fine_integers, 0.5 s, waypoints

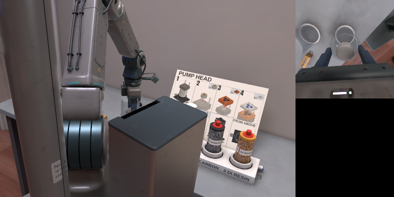R 307 -409 973, 0 0 -100, -80 60 0, 71. Base. Camera -351 276 1497, 58 -69 -44, -75 -66 6
30721,-40942,97291,-14129,28050,-22,7072,0,0,0

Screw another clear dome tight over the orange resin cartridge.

30608,-40909,97842,-14069,28079,-36,3372,5,0,3
